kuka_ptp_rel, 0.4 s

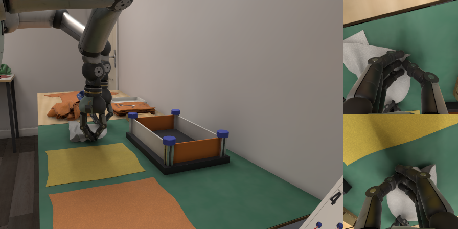R joints 103 -10 -118 99 -56 10 34, 382 104 20, -4 2 -100, -96 27 5, 0, tips 0 -11 147, 23 -2 146, 0 3 148, -23 -1 146. L joints 105 50 -125 115 -66 0 -43, 446 280 20, -4 1 -100, 96 -27 -4, 0, tips 0 12 144, 23 -2 145, 0 -5 147, -23 3 145. Torso joints 656. Base. Camera 223 -854 330, 43 87 -23, 90 -44 4

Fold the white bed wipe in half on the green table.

R: PTP_REL {A1 0.22, A2 0.20, A3 0.18, A4 0.18, A5 -0.11, A6 0.14, A7 -0.01}
L: PTP_REL {A1 0.26, A2 0.16, A3 0.09, A4 0.27, A5 -0.25, A6 0.12, A7 0.11}
